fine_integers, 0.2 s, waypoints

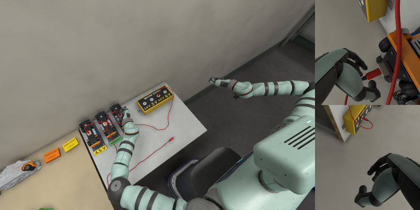R 501 -359 1000, 76 -48 -43, 55 84 3, 17, tips 14 19 90, 14 60 92, 5 37 63. L 692 250 898, 77 47 -43, -56 83 -8, 17, tips 14 -19 90, 14 -60 91, 5 -36 62. Base. Camera 229 294 1744, 38 -29 -88, -58 -81 1
50057,-35868,100027,5985,19466,-3351,1677,1368,1892,9023,1403,5978,9169,482,3678,6284,69230,25009,89839,-6391,19270,2946,1659,1415,-1892,9036,1428,-5974,9108,529,-3648,6217,0,0,0

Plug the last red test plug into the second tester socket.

50050,-35922,100021,5986,19529,-3273,1725,1402,1823,9039,1417,6008,9156,480,3677,6274,63299,21876,91839,-8789,20882,1547,1679,1446,-1880,8988,1399,-6039,9099,530,-3640,6266,-21,-76,-10
